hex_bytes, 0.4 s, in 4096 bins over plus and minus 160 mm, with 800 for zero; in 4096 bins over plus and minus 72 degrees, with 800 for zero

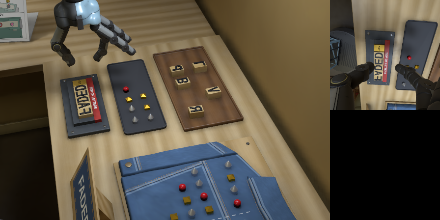R -235 763 1109, 0 100 0, 97 0 25, 48, tips 0 -37 176, 30 125 157, 0 35 178, -30 124 157. Camera 873, -2 65 76, 100 2 0

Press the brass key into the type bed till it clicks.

66371674D800800800AE8800800800800800800800800800800800800
